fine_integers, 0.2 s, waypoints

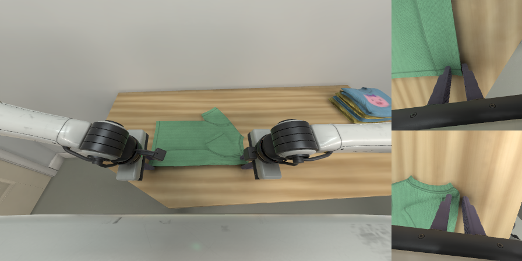R 331 -181 803, 22 0 -97, -97 -1 -22, 24. L 328 165 803, 22 0 -97, -97 0 -22, 24. Base. Head 0 54. Camera 143 0 1263, 59 0 -81, 0 -100 0
33082,-18126,80289,-21122,20943,-2412,2391,32813,16466,80316,-21058,20990,-2406,2425,0,0,0,-6,9436

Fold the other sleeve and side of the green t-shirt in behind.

32743,-18126,80302,-21411,21229,-1879,2991,32474,16467,80328,-21347,21277,-1875,3025,-5,1,1,11,9431
